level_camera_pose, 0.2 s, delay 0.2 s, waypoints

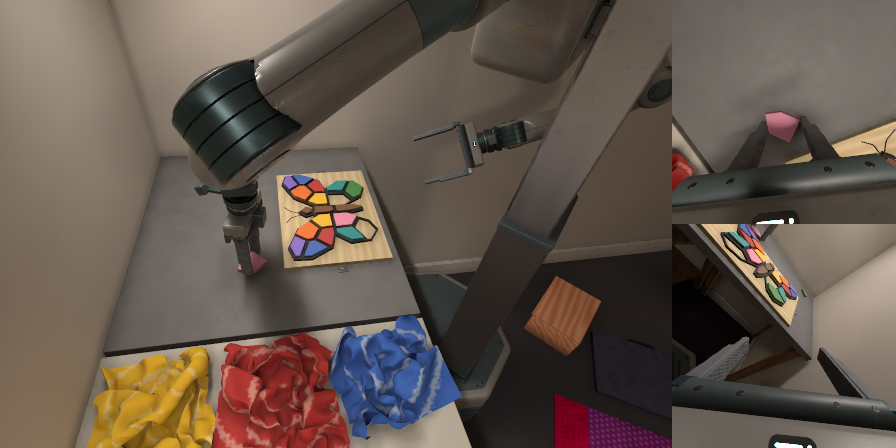R 299 634 959, -91 41 3, -27 -66 71, 128. L -170 681 580, 0 100 0, 10 0 99, 60. Base. Camera 691, 3 69 72, 100 -5 0
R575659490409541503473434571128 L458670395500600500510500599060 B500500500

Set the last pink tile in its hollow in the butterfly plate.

L458663397500600500510500599054
